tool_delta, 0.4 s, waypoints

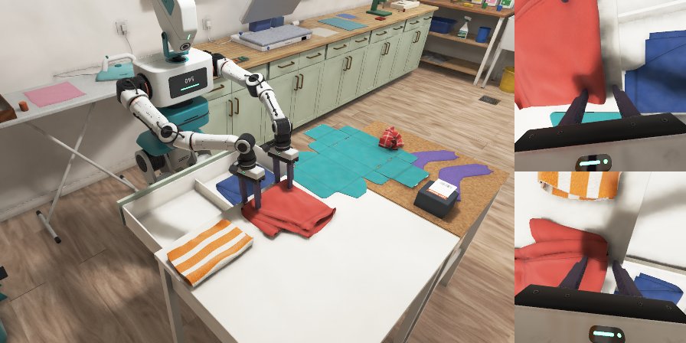R 7 928 1068, 11 99 -11, -73 15 66, 61. L 143 930 1203, 10 99 -10, -70 14 70, 59. Base. Camera 1099, 2 59 81, 100 -3 0

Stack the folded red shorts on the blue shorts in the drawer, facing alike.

R500501502 L499500502
